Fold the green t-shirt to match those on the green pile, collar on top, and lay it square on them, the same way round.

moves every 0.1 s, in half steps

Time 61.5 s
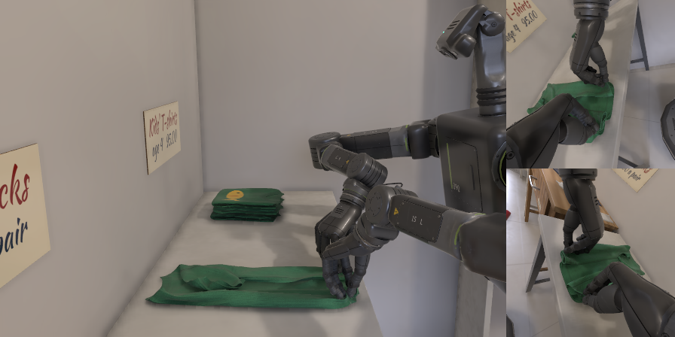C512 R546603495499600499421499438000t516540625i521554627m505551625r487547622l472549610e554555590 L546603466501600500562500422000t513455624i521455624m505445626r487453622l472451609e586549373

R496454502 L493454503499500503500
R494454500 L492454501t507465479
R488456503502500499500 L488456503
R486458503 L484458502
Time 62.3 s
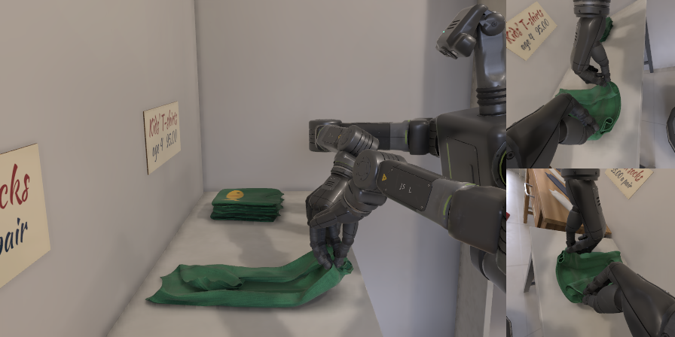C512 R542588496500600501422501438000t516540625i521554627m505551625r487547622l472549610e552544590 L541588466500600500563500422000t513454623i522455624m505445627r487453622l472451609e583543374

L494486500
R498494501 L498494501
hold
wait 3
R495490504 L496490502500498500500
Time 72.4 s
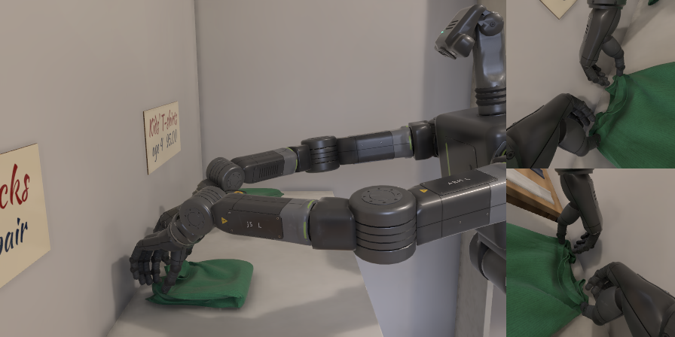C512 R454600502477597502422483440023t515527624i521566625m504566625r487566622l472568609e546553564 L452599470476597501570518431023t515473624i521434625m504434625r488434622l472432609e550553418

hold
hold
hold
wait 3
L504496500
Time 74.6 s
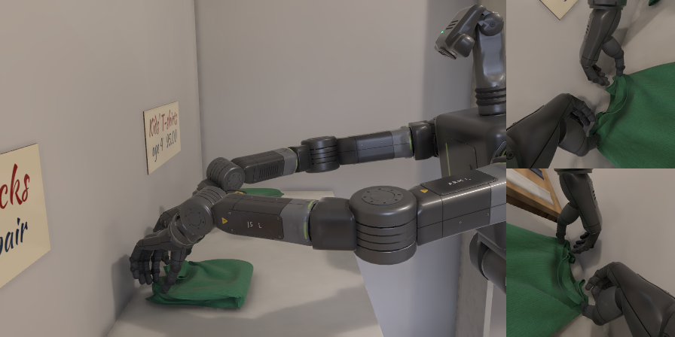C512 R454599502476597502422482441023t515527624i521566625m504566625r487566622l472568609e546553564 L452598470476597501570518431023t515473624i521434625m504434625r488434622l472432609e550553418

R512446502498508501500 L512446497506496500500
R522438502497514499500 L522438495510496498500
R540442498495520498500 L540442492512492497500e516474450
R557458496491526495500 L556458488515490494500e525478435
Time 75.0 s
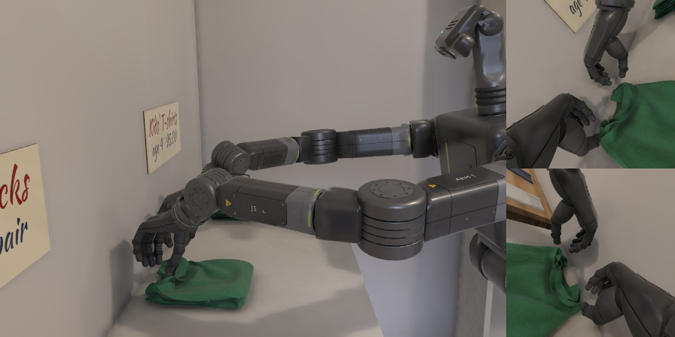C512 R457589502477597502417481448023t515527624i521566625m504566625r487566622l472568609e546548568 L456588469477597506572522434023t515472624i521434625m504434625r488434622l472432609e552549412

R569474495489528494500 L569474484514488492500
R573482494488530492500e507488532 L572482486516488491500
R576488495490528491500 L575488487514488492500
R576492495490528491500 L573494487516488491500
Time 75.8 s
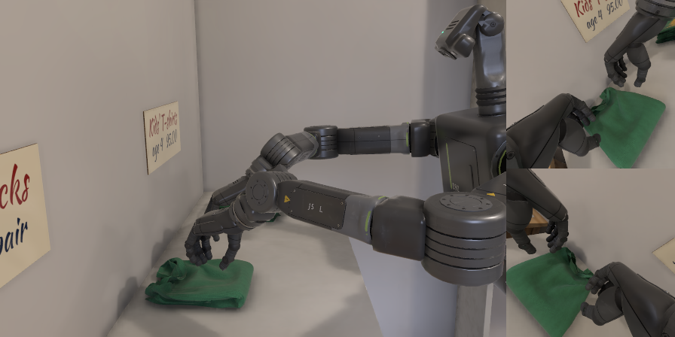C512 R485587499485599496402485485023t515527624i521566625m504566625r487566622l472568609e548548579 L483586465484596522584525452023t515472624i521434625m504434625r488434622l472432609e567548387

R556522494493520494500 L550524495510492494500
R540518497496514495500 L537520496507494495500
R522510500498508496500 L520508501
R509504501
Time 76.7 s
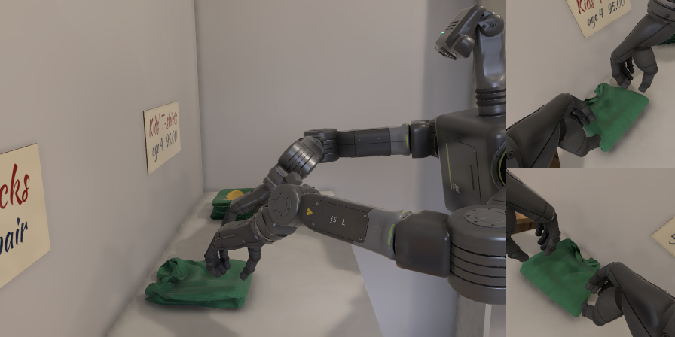C512 R494591498488599494401488497028t515525624i521568625m504569625r487569622l472571609e548550578 L491591464486595526587525457028t515475624i521432625m504431625r488431622l472429609e572551383

R507512501 L508512503
R511518500r500501500 L510518504t500502500e502502499
R511522500 L513522505
R508524499 L510524504
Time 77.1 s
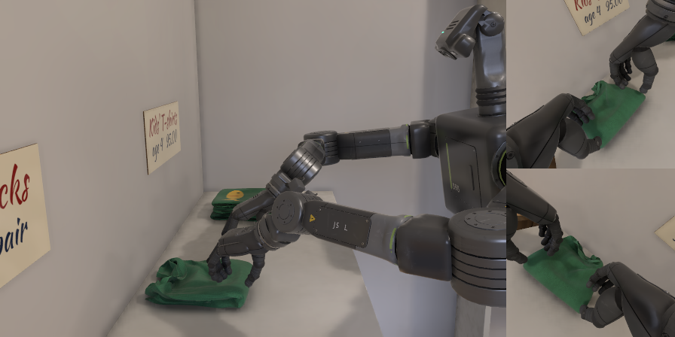C512 R495595498488599494401488497034t515523624i521572625m504572625r487572622l472574609e549551578 L492595464486595526587525457034t515477624i521429625m504428625r488428622l472426609e573552383

R506528500 L508526503
R504528500 L506526504
R503526501 L504524505
R502526499 L503524503
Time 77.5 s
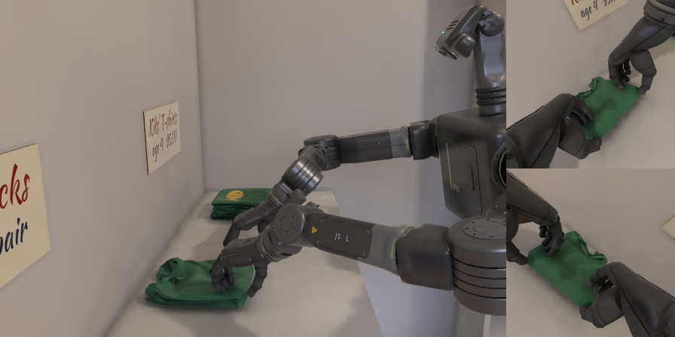C512 R496601498488599494401488497034t515523624i521572625m504572625r487572622l472574609e549555578 L493600465486595526587525457034t515478624i521429625m504428625r488428622l472426609e573554383

R502524499 L501520502
R502518499 L501516502
R501510502 L502510504
hold
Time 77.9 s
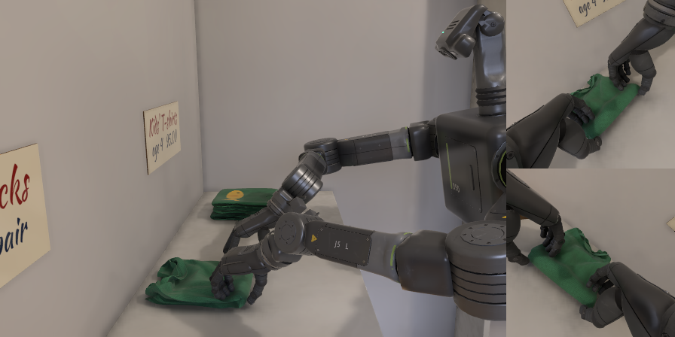C512 R496604497488599494401488497034t515523624i521572625m504572625r487572622l472574609e549557578 L493604465486595526587525457034t515478624i521429625m504428625r488428622l472426609e573556383

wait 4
R503500501 L501498502
R503502501 L501500502
Rm500499500 L502504504
R501502502 L502504504
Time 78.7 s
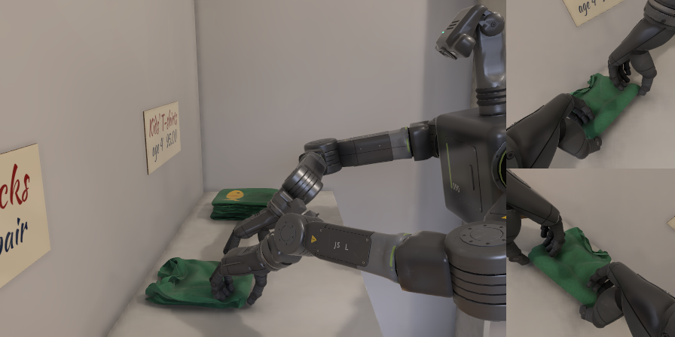C512 R496605497488599494401488497034t515523624i521572625m504572625r487572622l472574609e549558578 L493604465486595526587525457034t515478624i521429625m504428625r488428622l472426609e573556384

R501502502 L502504504
L501504502
R503502501i501499500 L502504504
L502504504
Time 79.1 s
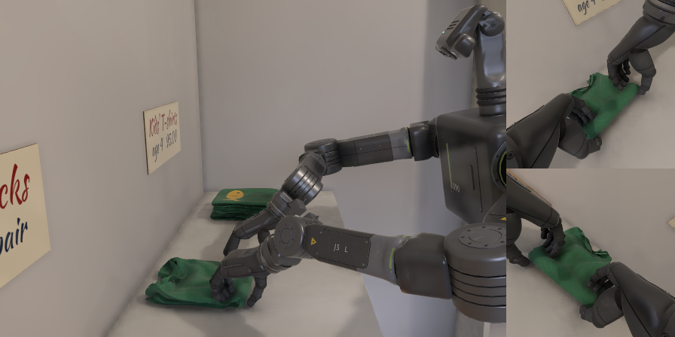C512 R496605497488599494401488497033t515523624i521572625m504571625r487572622l472574609e549558578 L493605465486595526587525457034t515478624i521429625m504428625r488428622l472426609e573557384

R501502502
R501502502m500500501 L501504502m500500501
R501504502
Rm500501500
Ri499500500m500501500 Lm501500500
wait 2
Lt500501500
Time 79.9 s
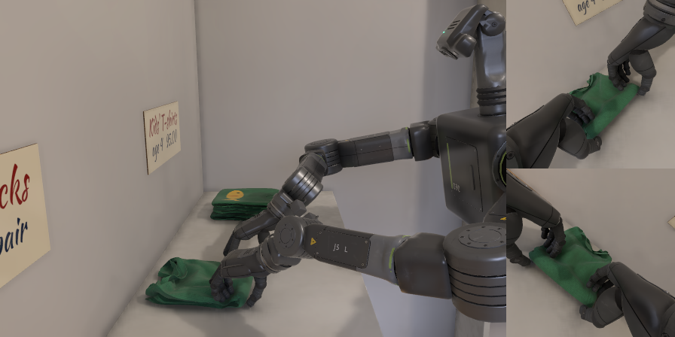C512 R495606497488599494401487497033t515523624i521571625m504571625r487572622l472574609e549558578 L492605466486595526587525457034t515477624i521429625m505429625r488428622l472426609e573557384

R501502502500500500500t500502500i500496500m500497500r500496500l501496500 Lt500498500i500503500m500504500r500504500l500504500
R499502503501500502500t500504500i500495500m500495500r500494500l501495500 L499504503501498502500t500496500i500504500m499505500r500505500l500505500
R498502501500500504500i500495500l500495500 Li500504500m499505500r500505500l500505500
R498502501500500504500t500503500i500494500m500495500r500494500l500495500 L499502503500498504500t500497500i500505500m500505500r500506500l500505500
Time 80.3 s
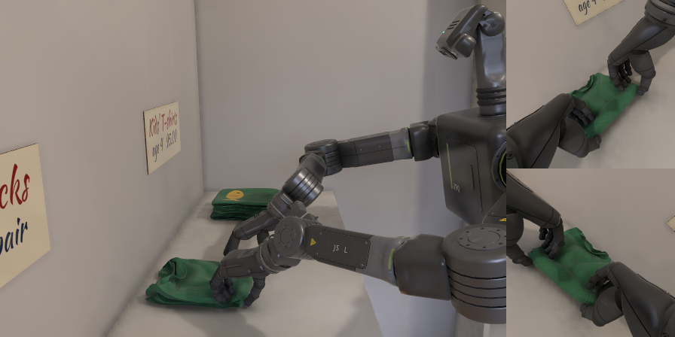C512 R495606497485599494401485497026t515526624i521567626m504567625r487566622l472569609e549558578 L492605466484595526587526458026t515474624i521433625m504433625r488433622l472431609e573558384

R499502503500502506500t500503500i500494500m500495500r500494500l500495500 L499502503500498506500t500497500i500505500m500505500r500505500l500505500
R499502503501502508500i500494499m500495500r500494500l500495500 L499504503501498508500t500497500i500505500m500506500r500506500l500505500
R498502501502500510500t500503500i500493499m500495500r500494500l500495500 L499504503501498508500t500497500i500505500m500506500r500506500l500505500
R498502501500500511500t500503500i500494500m500495500r500494500l500495500 L499504503499498509500t500496500i500505500m500506500r500506500l500505500
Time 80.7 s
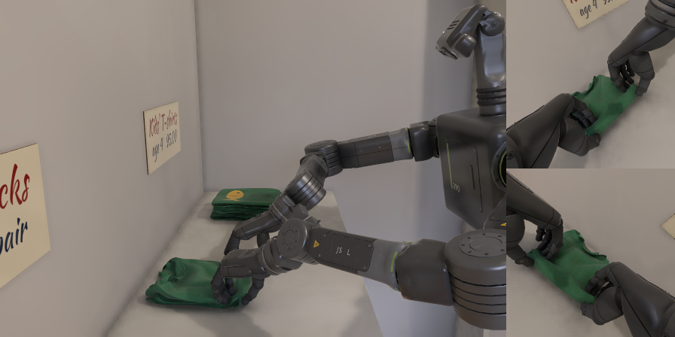C512 R494606497479598495402479497018t516528624i521561625m504562625r487559622l472563609e550559577 L491605466479594527586531459018t516471624i521438626m504438626r488441622l472438609e573560384

R499502503500500511500t500504500m500495500r500494500l500495500 L499504503499496509500i500506500m500506499r500506500l500505500
R499504503500502511500t499504500i500494500m500495500r500494500l500495500 L499506503500496511500t499496500i500506500m500507499r500506500l500505500
R499504503500502511500t499505500i500493499m500494500r500494500l500495500 L498506501500496511500t499495500i500507499m500506499r500506500l500505500
R498504501501502513500t499506500i500492499m500494499r500494500l500494500 L498506501500496511500t499495500i500507499m500506499r500506500l500505500
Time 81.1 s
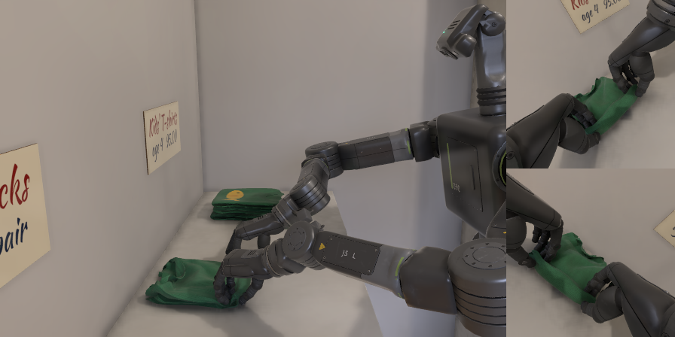C512 R493605497472596495404472498012t515530625i521557626m504557626r487551622l472556609e550561578 L490605467471592526584537461011t516469625i521443626m504443626r488448622l472444609e574563384

R497504503501500513500t500507500i500492499m500494499r500495499l500494500 L498506501500496511500t499499499i500507499m500506499r500506499l500505500
R498504501501500508500t500502499i500493499m500493499l500494500 Lt499499499i500507499m500506499l501505500
R499504503i500496499 L500506500i500508499m500506500l501505500
Rm500494499 L502504499i500503499m500506499r500501500
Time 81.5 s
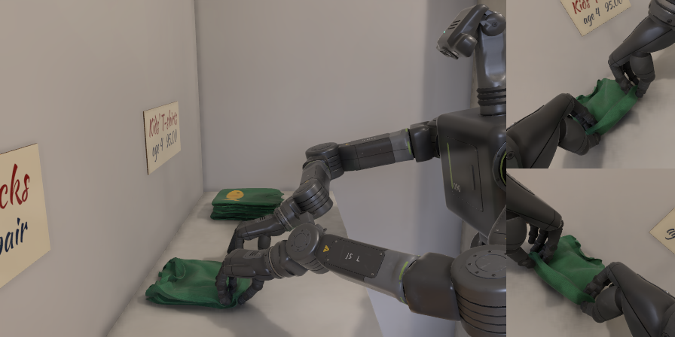C512 R492605497467594496406467498008t516530625i522553626m504553626r487547621l472550610e550561578 L490605467467591526583541462009t516470624i522446627m504447626r488453621l472449609e575565384

Rt499505499i499496499m500498499 Lt499498500m500507499
Rt501520494i499488496m500495497 Lt501482495i498511496m501506497
Rt503534487i498481492m501491495 Lt503467488i498519492m501509495
Rt505541480i497476488m501488493 Lt505457480i497524488m502512492
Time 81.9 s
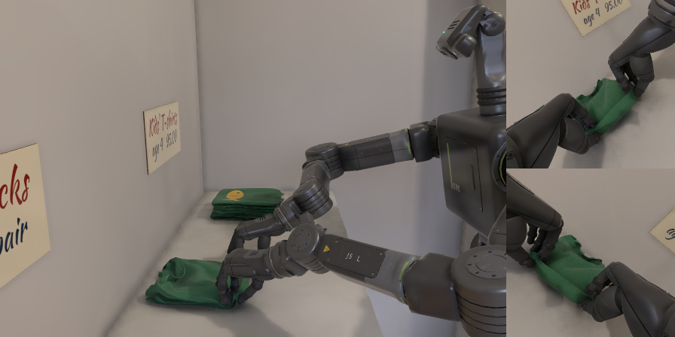C512 R492605497467594496406467498003t516534624i521552626m504552626r487547621l472549609e550561578 L490605467467591526583541462004t515469625i520449626m503450626r488453621l473451609e576565384

L502506499m501512493
Rt504539480i497476488m501488494 Lm503512494
Lt504460480i497526487
Rt504539480i496475488m503488495 Lm503512494
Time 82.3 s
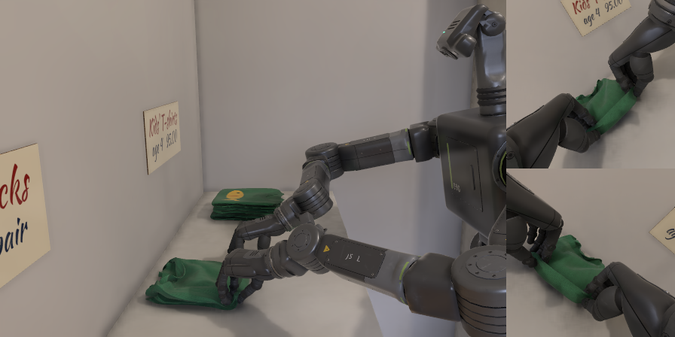C512 R492605497467594496406467498001t516535624i522552626m501550625r487547621l472549609e550561578 L490605467467591526583541462002t516467625i522448626m502451626r488453621l473451609e576565384

Lt504459480
Rt504539480i496474487 Lm502513493
R501504502t504540480m504488494
hold
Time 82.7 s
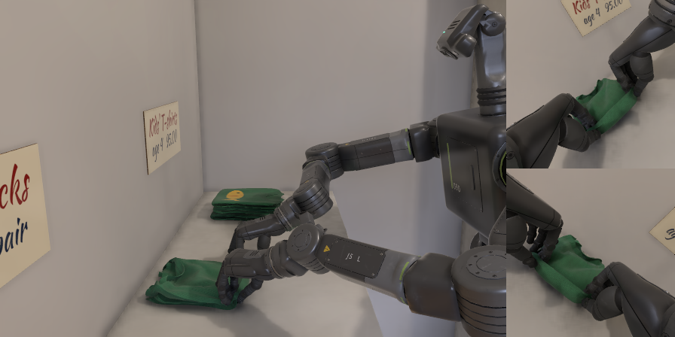C512 R492605498467594496406467498001t516535624i522552626m501550626r487547621l472549609e550561578 L490605467467591526583541462002t518466625i521448626m506450626r488453621l473451609e576565384

Rt504541479 Lt503460479
R501504502i496474487m504487493
R501500502 L500502500
R499488503 L500492500499500498500
R497474503499500498500 L498476501498502496500
R493454503500500496500 L494456500500502494500
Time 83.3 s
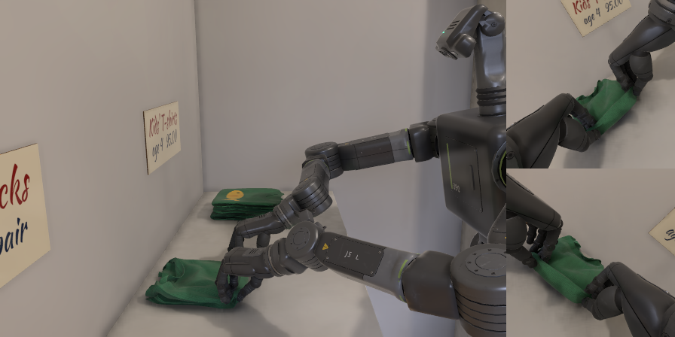C512 R492603498468595496405468498001t516535624i522552626m501550626r487547621l472549609e550561578 L489603467468591526583540461002t517466625i521448626m506450626r488453621l473451609e575564384

R491440504500498494500 L492440501500502494500
R491434504500498494500e494458500 L490434502500502494500
R489434505498500494500e494458500 L490434502500502494500
R486434503500500494500 L486434503500502494500
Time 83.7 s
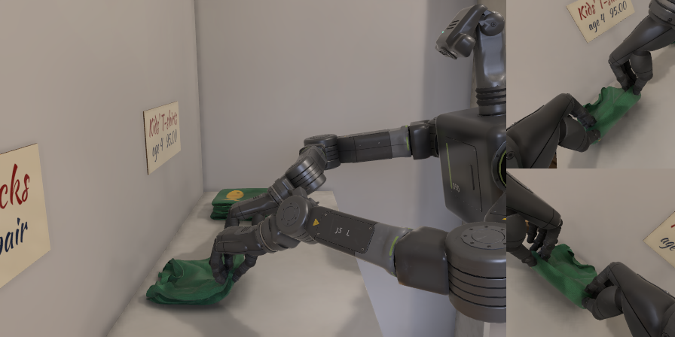C512 R490592498472596495404472498000t516535624i522552626m501550626r487547621l472549609e549553578 L487592467472592527584537460002t517466625i521448626m506450626r488453621l473451609e572556384

R484438502499500492500 L484438502499502492500
R480438504499500492500 L479438502499502492500
R479438502499500492500 L477438503500502494500
R478440505500498494500 L478438505500502494500e478464520
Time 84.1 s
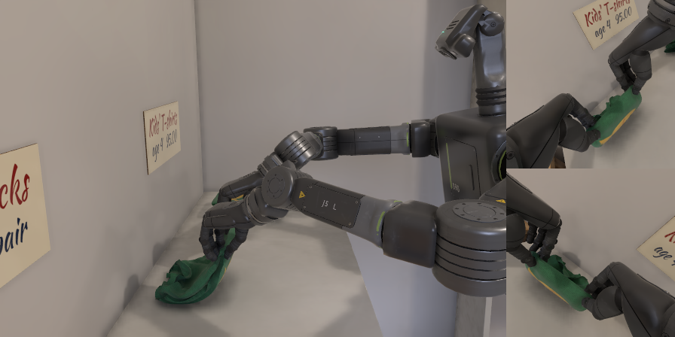C512 R486580498477597495403477498000t516535624i522552626m501550626r487547621l472549609e548547577 L483580467478594526585532459002t517466625i521448626m506450626r488453621l473451609e569549386

R478438505500498494500 L480438504499502492500e480462519
R480438504499500492500 L480438504499502492500
R482438503499500492500e495460483 L482438503499502492500
R484438504499500492500 L484436504499502492500
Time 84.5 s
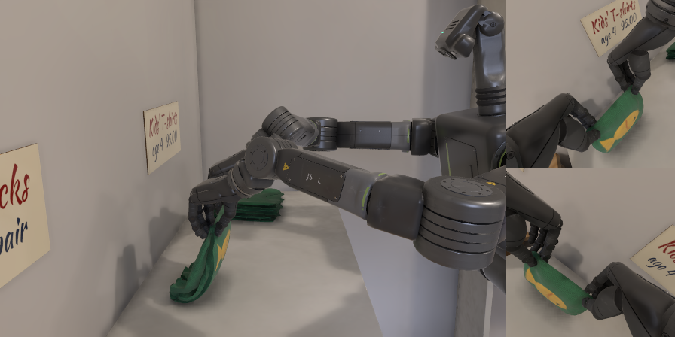C512 R482569498483598494402482497000t516535624i522552626m502550626r487547621l472549609e547540574 L479569467483595526586527458002t517466625i521448626m506450626r488453621l473451609e565542390

R488436507499500492500 L489436505499502492500
R490436508500500489500 L490436508499502492500
R493436509500498489500 L491436510499502492500
R493438514498498490500 L493438514498502490500
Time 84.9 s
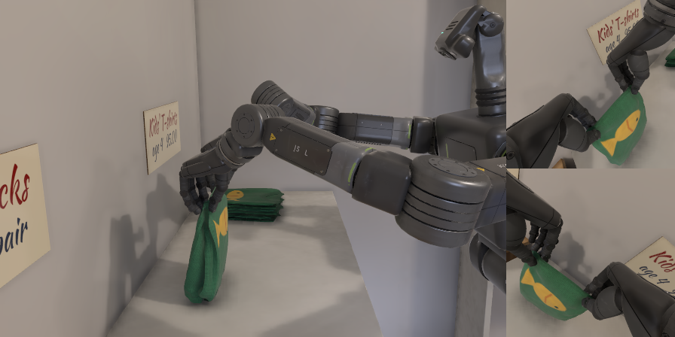C512 R480558499488599494401488497000t516535624i522552626m502550626r487547621l472549609e547533571 L477558468488596526587522456002t517466625i521448626m506451626r488453621l473451609e561537395

R496438517499500492500 L496436517500502489500e482462535
R498438520499500492500 L499436520499502492500
R504440524500500494500 L504440524500502494500
R509446533500500494500 L511448532500502494500
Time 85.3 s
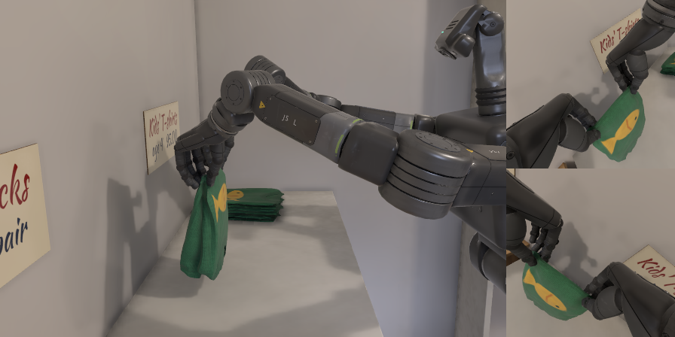C512 R479545503495600493400495496000t516535624i522552626m502550626r487547621l472549609e547527569 L477545471495596526588516455002t517467625i521448626m506451626r488453621l473451609e558529402

R515454537500500496500 L515456537
R516466534500500496500 L516466533498500496500
R514478524 L512476523499500498500
R507488512 L507488512
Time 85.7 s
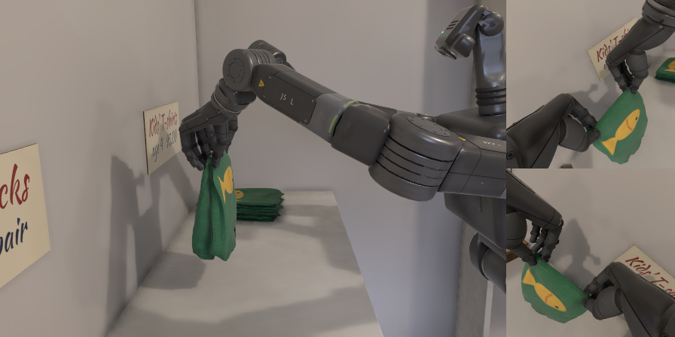C512 R482538509498600494400498496000t516536624i522552626m502550626r487547621l472549609e549524572 L479538478498597525588514454002t517467625i521448626m506451626r488453621l473451609e556525406

hold
hold
hold
hold
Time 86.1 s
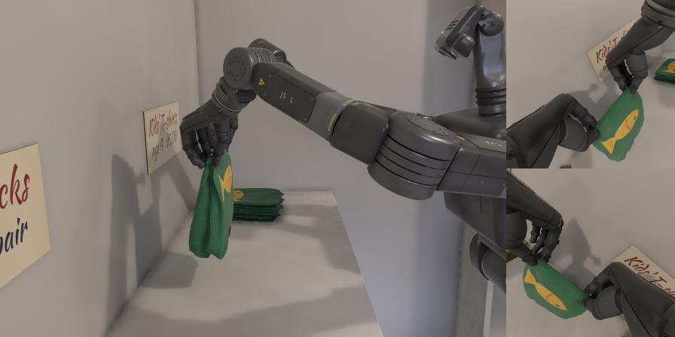C512 R482538509498600494400498496000t516536624i522552626m502550626r487547621l472549609e549523573 L479538478498597526588514454002t517467625i521448626m506451626r488453621l473451609e556525407

hold
hold
hold
hold
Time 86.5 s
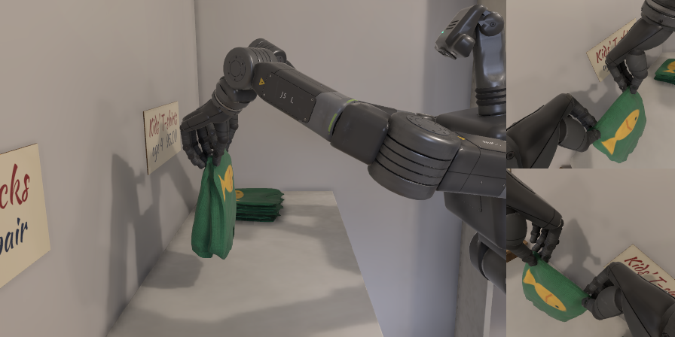C512 R482538509498600494400498496000t516536624i522552626m502550626r487547621l472549609e549523573 L479538478498597526588514454002t517467625i521448626m506451626r488453621l473451609e556525407

hold
hold
hold
hold
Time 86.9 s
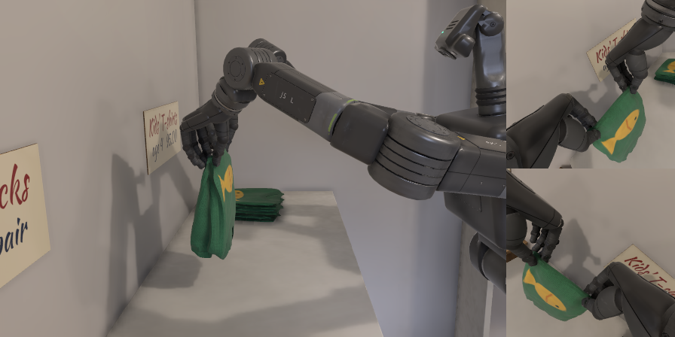C512 R482538509498600494400498496000t516536624i522552626m502550626r487547621l472549609e549523573 L479538478498597526588514454002t517467625i521448626m506451626r488453621l473451609e556525406

hold
hold
hold
hold
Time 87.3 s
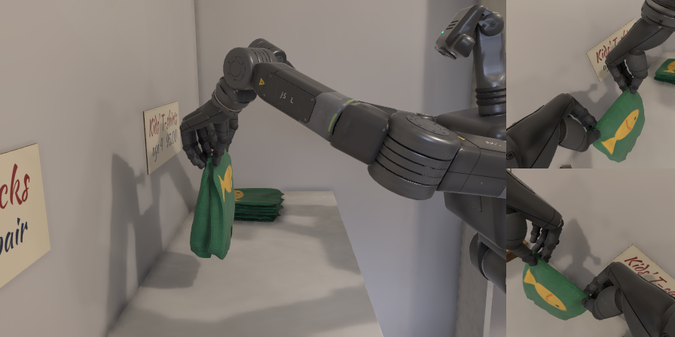C512 R482538509498600494400498496000t516536624i522552626m502550626r487547621l472549609e549523573 L479538478498597526588514454002t517467625i521448626m506451626r488453621l473451609e556525406

hold
hold
hold
hold
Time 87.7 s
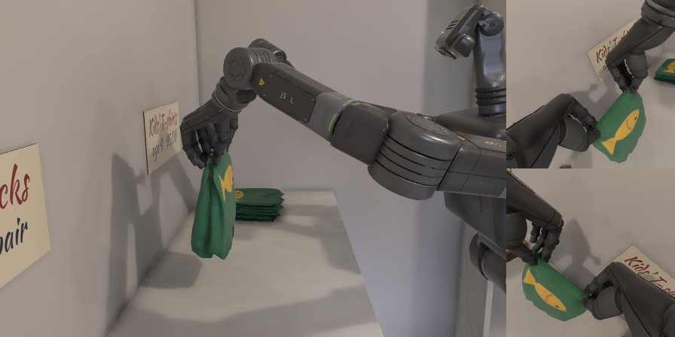C512 R482538509498600494400498496000t516536624i522552626m502550626r487547621l472549609e549523573 L479538478498597526588514454002t517467625i521448626m506451626r488453621l473451609e556525406

hold
hold
hold
hold
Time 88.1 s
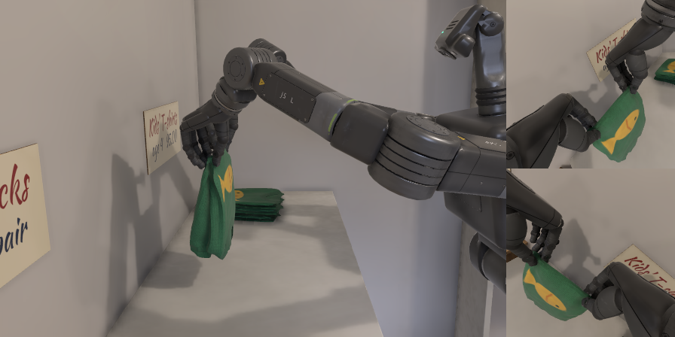C512 R482538509498600494400498496000t516536624i522552626m502550626r487547621l472549609e549523573 L479538478498597526588514454002t517467625i521448626m506451626r488453621l473451609e556525406

hold
hold
hold
hold
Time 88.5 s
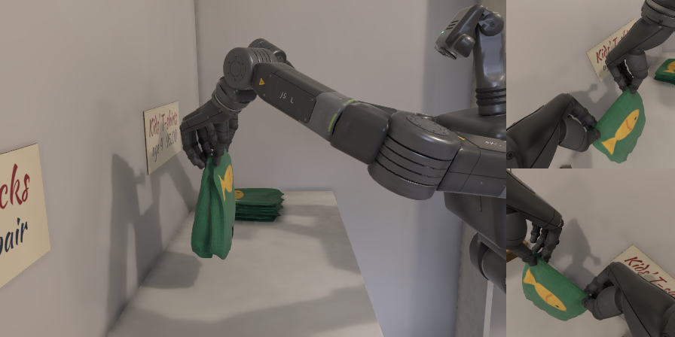C512 R482538509498600494400498496000t516536624i522552626m502550626r487547621l472549609e549523573 L479538478498597526588514454002t517467625i521448626m506451626r488453621l473451609e556525406

hold
hold
hold
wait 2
R507496512500498500500 L509494511
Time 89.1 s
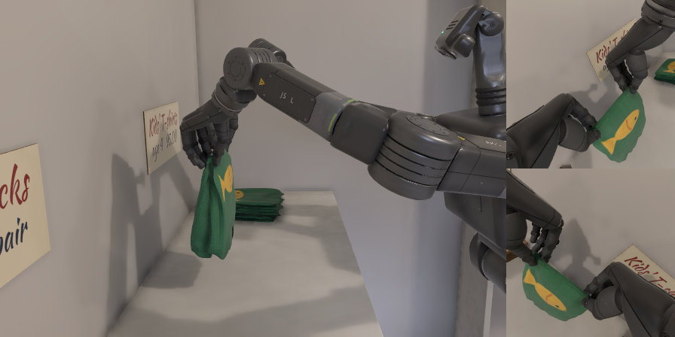C512 R482538509498600494400498496000t516536624i522552626m502550626r487547621l472549609e549523573 L479538478498597526588514454002t517467625i521448626m506451626r488453621l473451609e556525406

R514494523e508498525 L518494523500498500500
R522492538500496500500 L527490539499496498500
R528490547499494498500 L534490546499494498500
R531490554499492498500 L537490554499494498500
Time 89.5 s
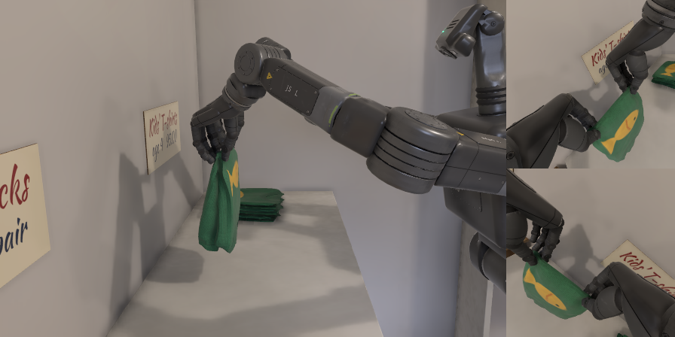C512 R486537516499600493400498493000t516536624i522552626m502550626r487547621l472549609e551523579 L484537485498597526589513457002t517467625i521448626m506451626r488453621l473451609e556524408

R528490553499492498500 L537490554500494500500e498478516
R528490553 L537488552500494500500
R530492552499494498500 L538490551502494499500
R530490552500494500500 L539490553501494497500
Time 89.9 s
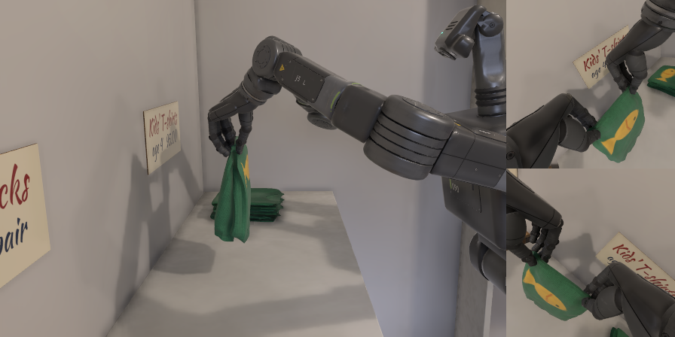C512 R491536527500600493401499489000t516536624i522552626m502550626r487547621l472549609e554525589 L491536496498597526591513461002t517467625i521448626m506451626r488453621l473451609e555520411

R530492552501492497500e527506550 L537492554499494498500
R530492552501492497500e528500547 L537492554500494500500
R530494552499492498500e527506545 L537494552500494500500
R529496551500494500500 L538496551502494499500
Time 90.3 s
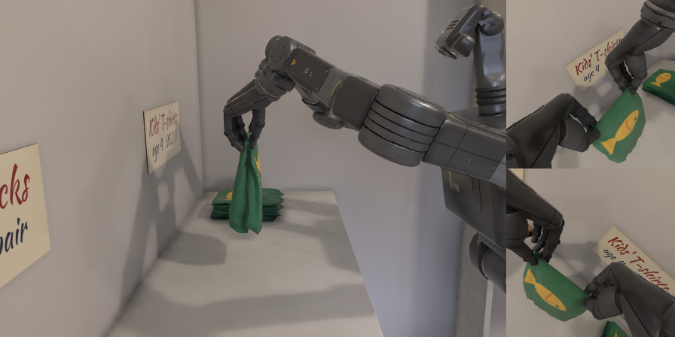C512 R495535536501600493401500484000t516536624i522552626m502550626r487547621l472549609e559526599 L496535505497597526592512464002t517467625i521448626m506451626r488453621l473451609e554516416

R529496551500494500500 L537494552499494498500
R529498551501494497500 L538496551499494498500
R529498551501494497500 L538496549500494500500
R529496551501494497500 L538496549502494499500
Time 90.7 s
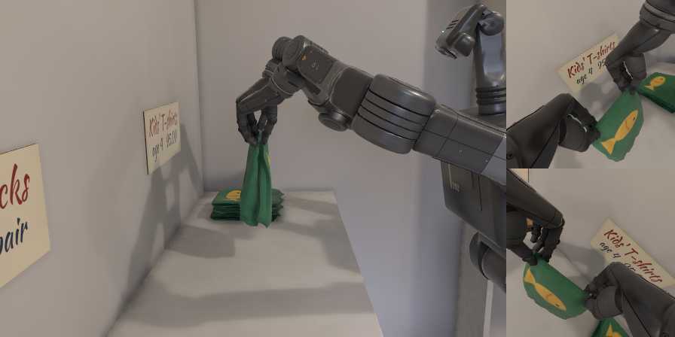C512 R501535548502600493402500480000t516536624i522552626m502550626r487547621l472549609e565529607 L504534517497597526594512468002t517467625i521448626m506451626r488453621l473451609e553513423

R529496551500492500500 L536496550502494499500
R529496551500492500500 L536496550499494498500
R529498551499494498500 L538498551499494498500
R531498548501494497500 L538496551500494500500e504476546
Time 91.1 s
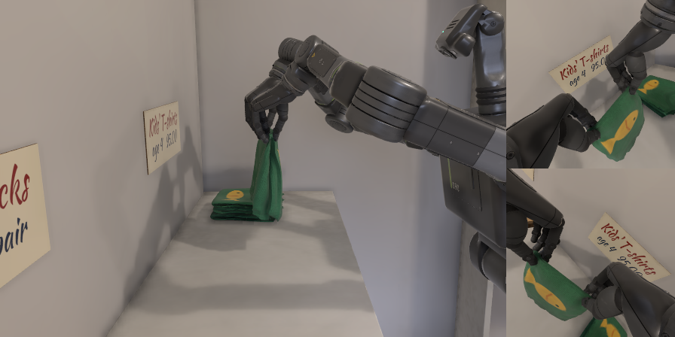C512 R507535558503600493403501476000t517536624i522552626m502550626r487547621l472549609e571531614 L511534527497597525595510472002t517467625i521448626m506451626r488453621l473451609e553510431

R529498549501494497500 L538496549502494499500
R529496549500492500500e539502532 L538496549502494499500
R529496551500492500500e538504530 L537496548502494499500
R531496550500494500500e537506528 L538496549500494500500
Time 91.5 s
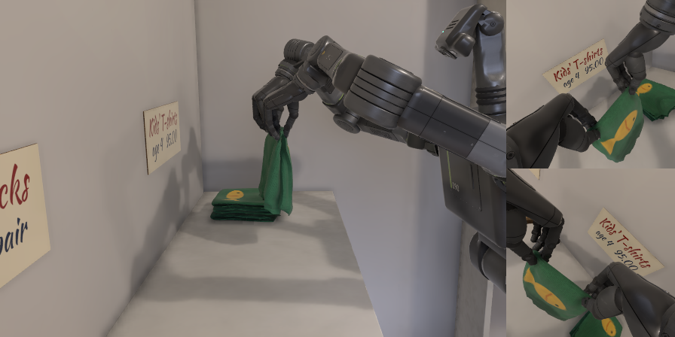C512 R511535567503600493404501471000t517536624i522552626m502549626r487547621l472549609e578532621 L517534536496596526596510476002t517467625i521448626m506451626r488453621l473451609e554506440

R531498550501494497500e537510526 L538498549499494498500
R529496549499494498500 L536498550499494498500
R529496549500492500500 L538496549502494499500e517476556
R529498551500494500500 L538498549502494499500e524468553
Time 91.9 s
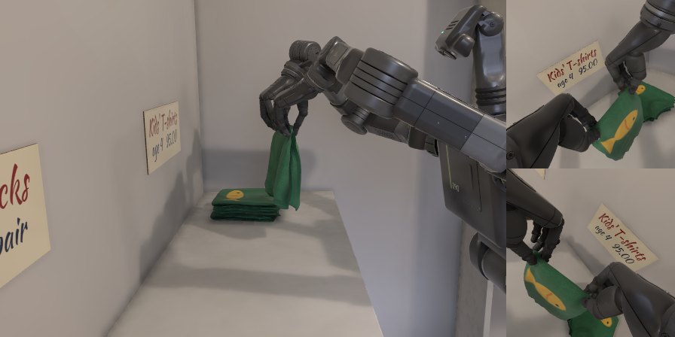C512 R517535578504600494406502466000t517536624i522552626m502549626r487547621l472549609e586534626 L524534548496597526598510480002t517467625i521448626m506451626r488453621l473451609e555503450

R529498549501494497500 L537496548500494500500e526470552
R526496541501494497500 L532496541500494500500
R518496527 L523498529
R510498513 L512498514
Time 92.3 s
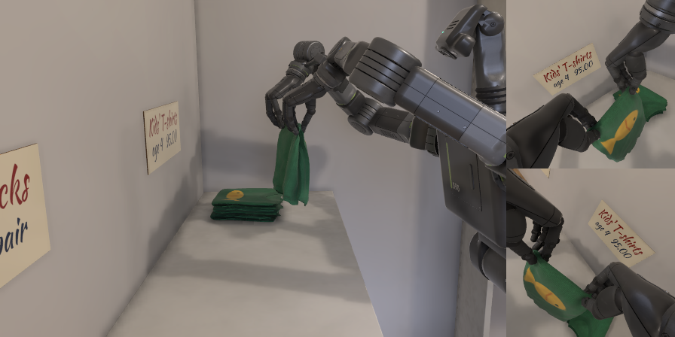C512 R521535586505600494407503464000t517536624i522552626m502549626r487547621l472549609e591535629 L529534555495597525598509483002t517467625i521448626m506451626r488453621l473451609e559499459

hold
hold
hold
hold
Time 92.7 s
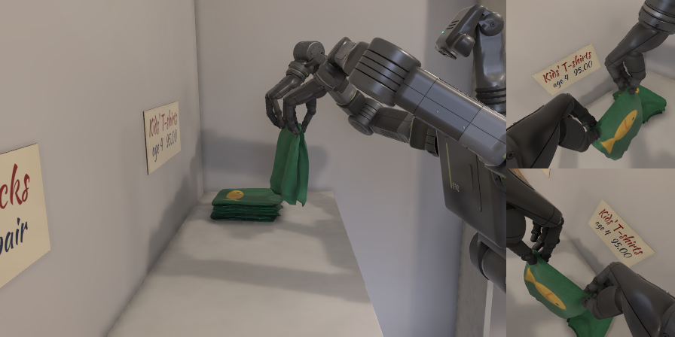C512 R521535586506600494407503464000t517536624i522552626m502549626r487547621l472549609e592535629 L529534556495597525598509483002t517467625i521448626m506451626r488453621l473451609e559499459

hold
hold
R503496497 L502498495
R502496495
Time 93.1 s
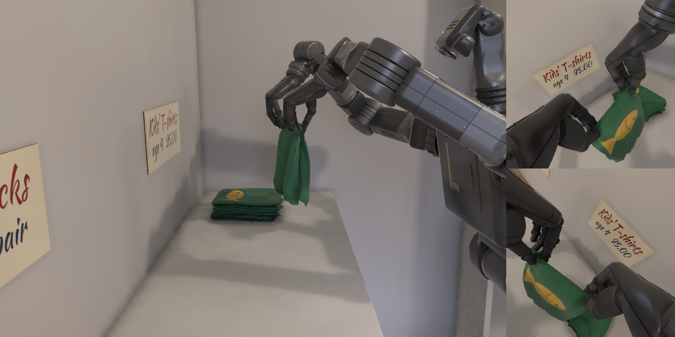C512 R521535586506600494407503464000t517536624i522552626m502549626r487547621l472549609e592535629 L529534556495597525598509483002t517467625i521448626m506451626r488453621l473451609e559499459

hold
hold
L501496497
hold
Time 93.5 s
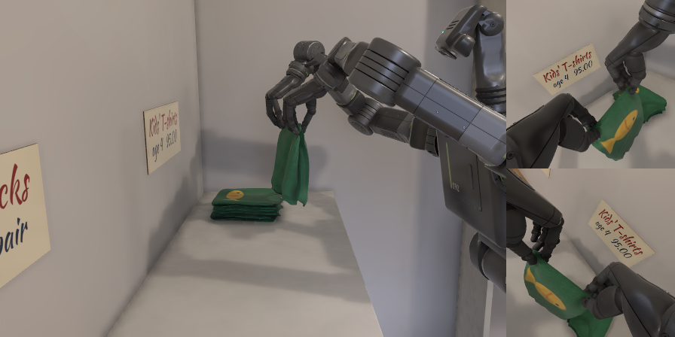C512 R521535586505600494407503464000t517536624i522552626m502549626r487547621l472549609e592535629 L529534555495597525598509483002t517467625i521448626m506451626r488453621l473451609e559499459

hold
L503498497
hold
hold
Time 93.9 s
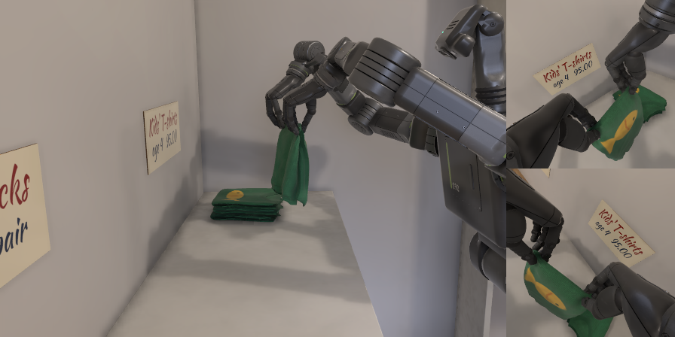C512 R521535586505600494407503464000t517536624i522552626m502549626r487547621l472549609e592535629 L529534555495597525598509483002t517467625i521448626m506451626r488453621l473451609e559499459

hold
hold
hold
hold
